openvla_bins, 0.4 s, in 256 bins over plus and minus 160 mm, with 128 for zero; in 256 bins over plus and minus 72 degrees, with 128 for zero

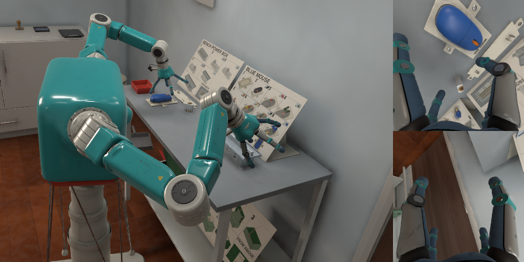R 201 40 1064, 69 55 47, 55 -82 15, 126, tips 0 -73 123, 72 0 123, 0 72 123, -72 0 123. L -134 -211 1803, 17 79 60, -30 -54 79, 82, tips 0 48 124, 96 0 109, 0 -47 124, -93 0 111. Base. Camera 795, 10 -87 -48

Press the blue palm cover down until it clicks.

128 128 128 128 128 128 255 128 128 128 128 128 128 128 128 128 128 128 128 201 142 83 157 170 118 183 128 129 128 128 128 128 128 128 128 128 128 128 128 128 128
